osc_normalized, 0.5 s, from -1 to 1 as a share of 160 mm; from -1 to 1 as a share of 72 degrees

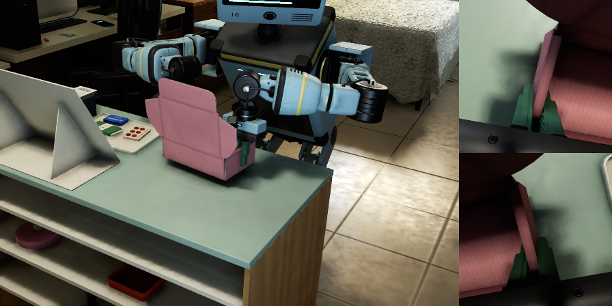R 530 -75 54, 9 -1 -100, -10 -99 0, 9. L 551 134 56, 8 0 -100, -10 -99 -1, 9. Base. Camera 1719 754 726, -78 -44 -44, -50 86 3

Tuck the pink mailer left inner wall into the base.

[0.000, 0.000, 0.000, 0.000, 0.000, 0.000, 1.00, 0.000, 0.000, 0.000, 0.000, 0.000, 0.000, 1.00, -0.082, -0.432, 0.001]
